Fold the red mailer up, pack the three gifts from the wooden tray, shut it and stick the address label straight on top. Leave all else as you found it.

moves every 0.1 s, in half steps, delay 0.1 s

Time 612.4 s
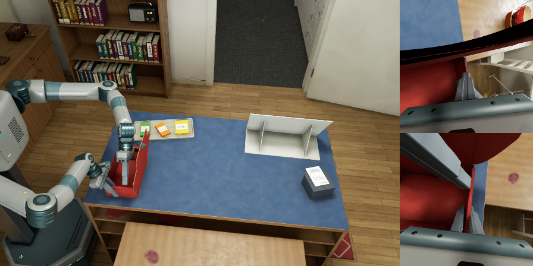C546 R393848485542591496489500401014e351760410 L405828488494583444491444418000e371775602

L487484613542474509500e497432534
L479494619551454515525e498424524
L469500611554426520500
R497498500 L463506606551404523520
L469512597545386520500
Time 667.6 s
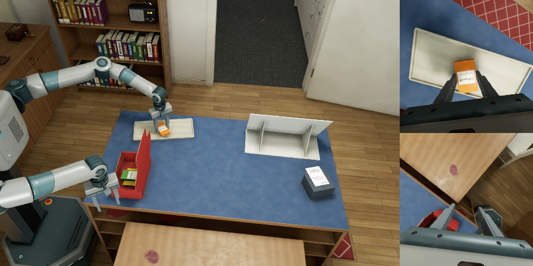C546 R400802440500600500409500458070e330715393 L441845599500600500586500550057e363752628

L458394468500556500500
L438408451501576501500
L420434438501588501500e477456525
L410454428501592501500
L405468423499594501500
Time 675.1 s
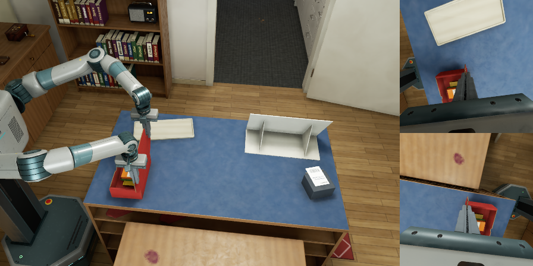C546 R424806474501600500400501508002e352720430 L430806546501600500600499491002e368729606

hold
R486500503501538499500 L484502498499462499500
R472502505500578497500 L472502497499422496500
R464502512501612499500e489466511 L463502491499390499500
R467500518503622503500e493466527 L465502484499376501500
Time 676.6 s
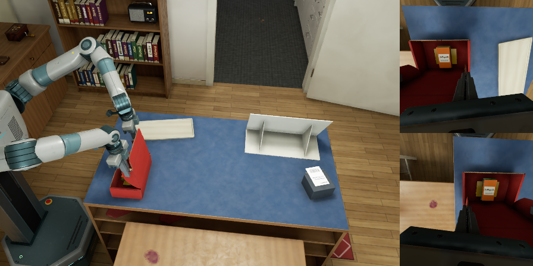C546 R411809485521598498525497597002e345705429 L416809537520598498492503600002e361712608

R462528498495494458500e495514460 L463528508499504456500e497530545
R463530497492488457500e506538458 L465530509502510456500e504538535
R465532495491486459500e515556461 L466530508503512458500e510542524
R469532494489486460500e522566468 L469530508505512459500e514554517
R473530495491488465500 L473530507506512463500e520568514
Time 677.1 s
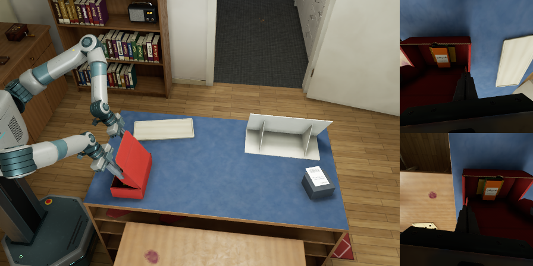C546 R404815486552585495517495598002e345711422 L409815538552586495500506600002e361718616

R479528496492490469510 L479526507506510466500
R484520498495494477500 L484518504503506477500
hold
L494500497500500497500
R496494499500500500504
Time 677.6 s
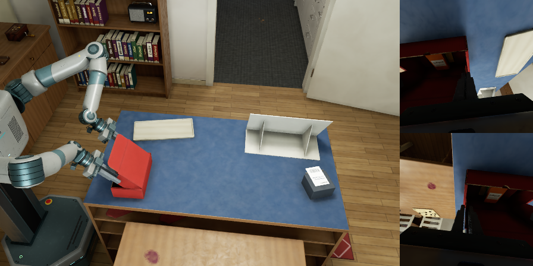C546 R401819485567574494511498599012e348718422 L406819539566574495506502600002e364727617

R486480500500500503500
R473464498501500504510
R456444492e472454486
R445436484504500504503e459448467
R454450475525500517500e440470410
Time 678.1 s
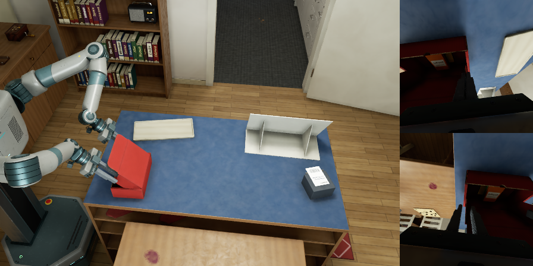C546 R396813485566575495511497599029e344711419 L405819539567574495505502600002e364727616

R468470470552502533503e420508349
R482484464574504545500e403542318
R489488463583504548500e397564323
R492484469584504546500e406602340
R497480475580504542500e420638360
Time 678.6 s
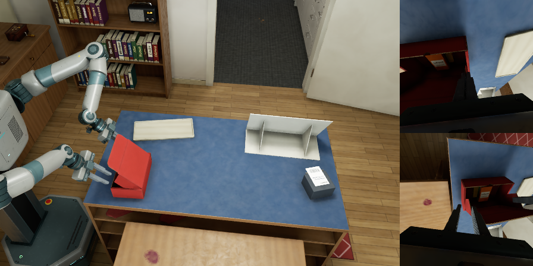C546 R390808478545585527519461590032e325719386 L405819539566575495505502600002e364727617

R499478479577504542505e435648390
R499478479574504542500e447646417
R500474486574504542503
R500470497579504543500
R504468507584504546500
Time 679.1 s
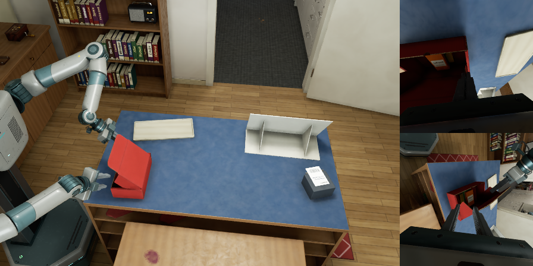C546 R390803474522568570539428557040e313748368 L405819539566575495505502600002e364727616

R507468518587506549500
R510470521587506549505
R510474527587504549500
R508478534581504546500
R506486555559504532500
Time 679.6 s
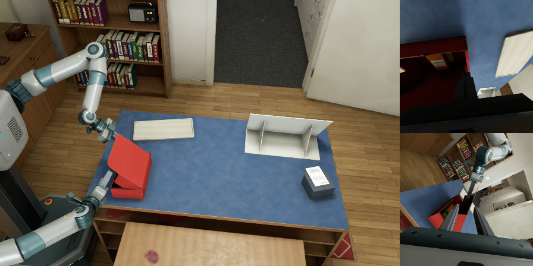C546 R391798477509524597565425512045e312770368 L405819539566575495505502600002e364727616

R505492576531502517487
R503496578
R501498561501500501484
R500498534
R497498514500500500484
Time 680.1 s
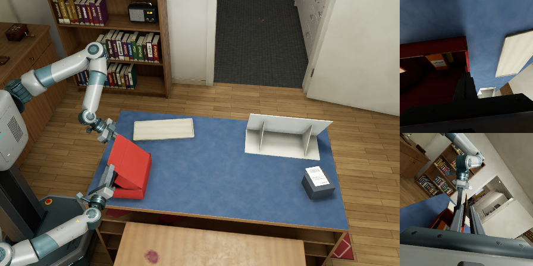C546 R393796489509500600575434493016e317784375 L405819539566575495506502600002e364727616

hold
R497500503
hold
hold
L499498501499500499510
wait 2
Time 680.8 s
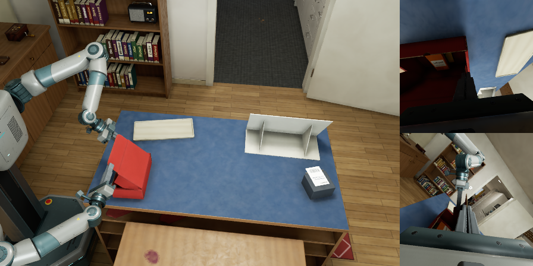C546 R393796491509500600575434493002e318784375 L405819539567574495506502600012e364727616

L499498501500500500500
L496496501500500500504
L486482503500500503500
L472464505500500503510
L455442516500500503500e473456521
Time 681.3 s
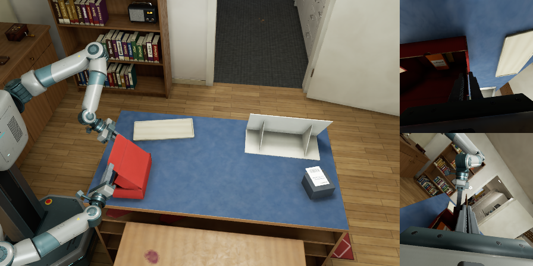C546 R393796491509500600575434493002e318784375 L405819539566575495506502600016e364727617

R496502504499500490500 L447434529e464452532
R484516504496500450500 L464434546e454454553
R474532505493500409500 L485440556501504504500e445464570
R472546505492500380500 L504442552504516510500e434462581
R476552504490500370500 L512438533507532518513e428458576
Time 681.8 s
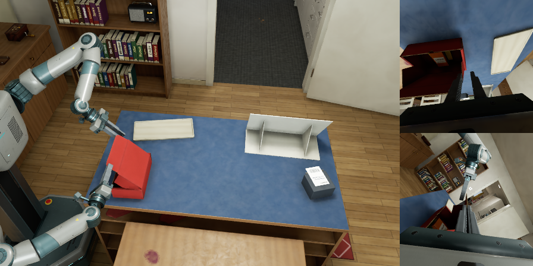C546 R391798491509500600558419495002e316788375 L397806546565575494506502600026e356717626

R484552504490500373500e479576521 L516438502510548524500e437454550
R490552501490500378500e481570524 L517442475510558530521e460456519
R499548501491500385500e487566530 L513450451511564531500e489466489
R506544500491500388500 L513458437511566534510e522500473
R511540500491500397500 L508472425512570536500e547524454
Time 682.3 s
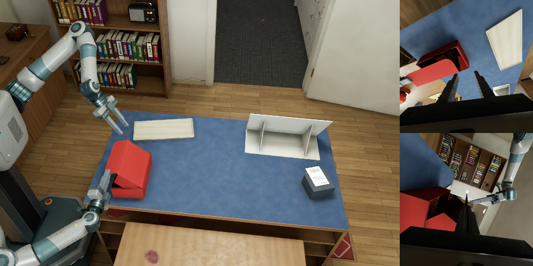C546 R388810492508499600464407502002e310807380 L401793545544588480543499590059e345708634

R514534500493502404500 L504486421512572536511e564538434
R511524500494502428500 L498498418512574536500
R506512500 L493506415511574537510
L490510415512574538500
L488514416512574538510
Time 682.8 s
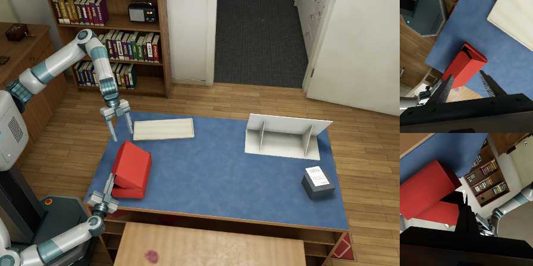C546 R391816492508499600421438506002e310814385 L402791529510597476579507561080e357714621

L490518418514574537500
L491520419512572536500
R492492500500500520500 L491520419512572536500
R483484503502500551500 L490518421512572536494
R477472503505500579500 L491534439510556527500
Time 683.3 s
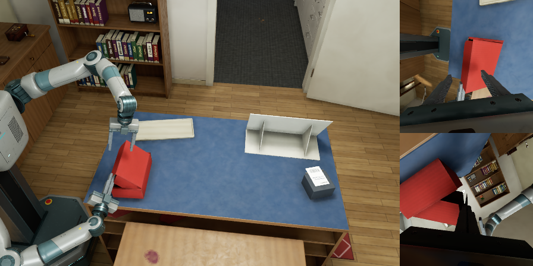C546 R391816492509499600425434506002e309813384 L401796510469595493594532509090e372728580

R477462503506498598500 L495554466505532514494
R482458504507498602500 L500568492
R487460504506498598500 L504566504
R491470506505498574500 L504548504e506526483
L501524501
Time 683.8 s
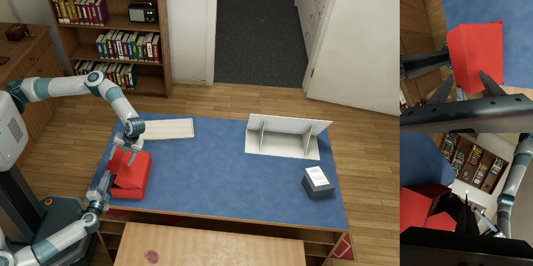C546 R387808492510499600485401501002e310802377 L401807504460591503591540492079e374738568

R496494501501498516500
L499500501500500500500
hold
hold
hold
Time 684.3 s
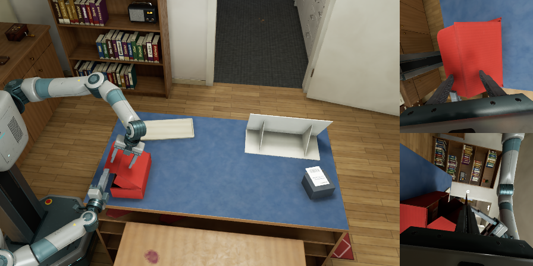C546 R387807492509499600496400500002e311801377 L401809503460591503591541492079e374738567

R499500501500500500512
hold
hold
hold
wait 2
R497496494499500501510
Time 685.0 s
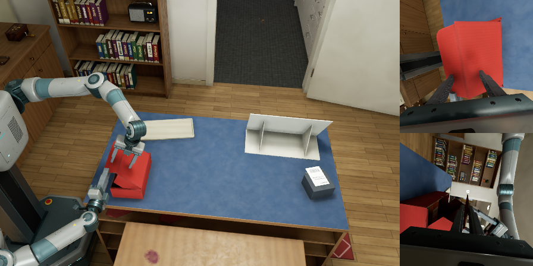C546 R387807492509499600496400499014e310801377 L401809503460591503591540492079e374738567

R496494473499500507500
R494492448500500511506
R492494424e472478471
R490496421e471480473
R492496443
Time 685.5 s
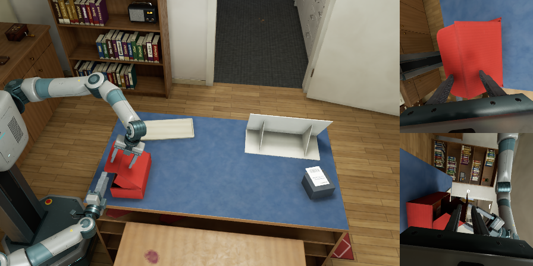C546 R386806480509500600502400500030e306797372 L401809503460591503591541492079e374738567

hold
hold
hold
hold
hold
hold
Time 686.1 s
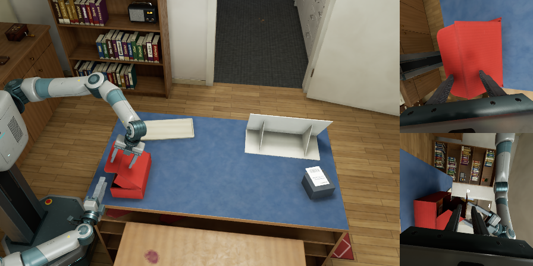C546 R386806477509500600502400499030e304796371 L401809503460591503591541492079e374738567

hold
R497498506
hold
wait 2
R534502486499498496500
R570506471494494489500
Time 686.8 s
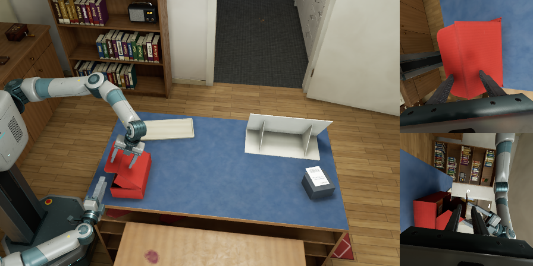C546 R386806477509500600502400499030e304796371 L401809503460591503591541492079e374738567

R605516464483484466500
R618528469471476442494
R620536480463470427500
R618540486460468422500
R606542494461470426491
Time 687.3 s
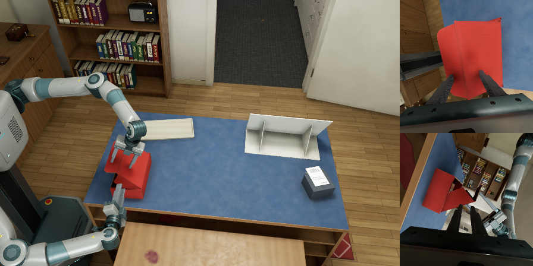C546 R411813470495518598462409515024e330792390 L401809503459591503591541492079e374738567

R593540501464472432500
R583540508465474439500
R575544525465474436493 L497498503500500500500
R566556556460470427500 L497496503500500503500
R549566584459466420494 L497494503500498506500
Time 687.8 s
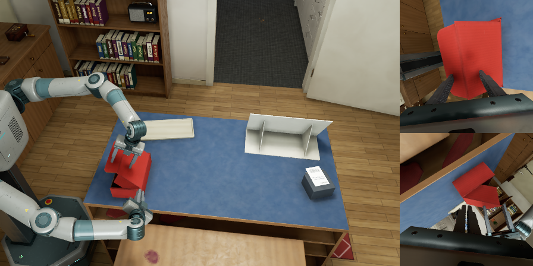C546 R430823472491545589420443521006e350782415 L401809503459591504591541492079e374738567

R529564601457466419500 L496492501501498507500
R513558605461468423500
R502556610470476437500 L490506501499500490500
R497556615478482454500 L482522501498500472494
R483542592486490472500e503532523 L479534504496500459500
